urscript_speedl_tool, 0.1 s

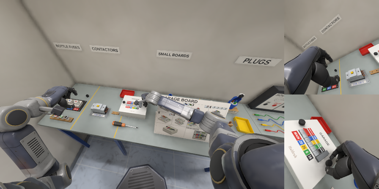R 19 624 463, -1 100 4, -31 -4 95, 13, tips 15 27 124, 15 67 125, 6 43 74, -10 40 66, -22 39 59. L -345 378 307, 0 92 39, 0 39 -92, 32, tips 15 -15 124, 15 -78 126, 7 -44 74, -10 -40 66, -22 -39 59. Base. Camera 724, 0 74 67, 100 0 0

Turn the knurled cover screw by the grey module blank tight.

speedl(in_tool([0.000, 0.000, 0.000, 0.00, 0.00, 0.00]), a=5) # right
rq_move(237) # right
set_thumb([0.000, 0.000, 0.000]) # right
set_index([0.000, 0.000, 0.000]) # right
set_middle([0.000, 0.000, 0.000]) # right
set_ring([0.000, 0.000, 0.000]) # right
set_little([0.000, 0.000, 0.000]) # right
speedl(in_tool([0.000, 0.000, 0.000, 0.00, 0.00, 0.00]), a=5) # left
rq_move(172) # left
set_thumb([0.000, 0.000, 0.000]) # left
set_index([0.000, 0.000, 0.000]) # left
set_middle([0.000, 0.000, 0.000]) # left
set_ring([0.000, 0.000, 0.000]) # left
set_little([0.000, 0.000, 0.000]) # left
set_base([0.000, 0.000, 0.00])
